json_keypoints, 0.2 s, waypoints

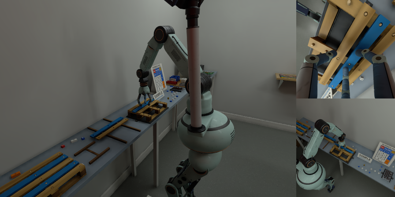R 422 -95 886, -6 0 -100, 100 2 -6, 55, tips 0 -34 147, 32 19 147, -31 18 147. Base. Camera -295 965 1433, 51 -78 -37, -84 -54 -2
{"arm": {"points": [429.6, -95.2, 1005.4, 384.6, -95.8, 887.9, 459.8, -94.0, 883.3], "thumb": [0.0, -33.7, 146.9], "index": [32.1, 18.5, 147.1], "middle": [-31.3, 18.4, 147.3]}, "base": [0.0, 0.0, 0.000]}

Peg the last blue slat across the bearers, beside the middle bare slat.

{"arm": {"points": [443.1, -50.3, 1017.4, 399.7, -50.3, 899.6, 473.6, -48.5, 895.6], "thumb": [0.0, -34.2, 146.8], "index": [30.1, 17.5, 147.1], "middle": [-29.3, 17.4, 147.3]}, "base": [-0.1, -0.1, 0.000]}
